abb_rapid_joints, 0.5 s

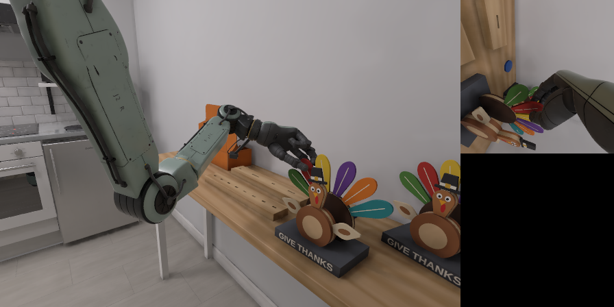R joints -12 11 104 -65 -83 -12, 599 -123 200, -15 -89 -44, 98 -18 2, 14, tips 19 39 148, 31 72 150, 9 72 150, -13 49 70. Torso joints 733. Base. Camera -39 -408 429, 71 64 -28, 67 -74 0
MoveAbsJ [-12.3,11.2,103.6,-64.8,-83.4,-12.0], vmax, fine, tool0;
g_MoveTo 14.1;
Set_thumb [18.9,38.7,148.3];
Set_index [31.0,71.7,149.7];
Set_middle [8.5,72.2,149.7];
Set_ring [-13.3,49.5,69.7];
Set_torso [732.9];
Set_base [0.0,0.0,0.0];

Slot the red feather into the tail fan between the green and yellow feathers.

MoveAbsJ [-13.7,12.4,104.1,-65.3,-85.2,-13.0], vmax, fine, tool0;
g_MoveTo 15.3;
Set_thumb [19.0,38.4,148.3];
Set_index [31.0,73.3,149.7];
Set_middle [8.5,72.8,149.7];
Set_ring [-13.3,48.2,79.3];
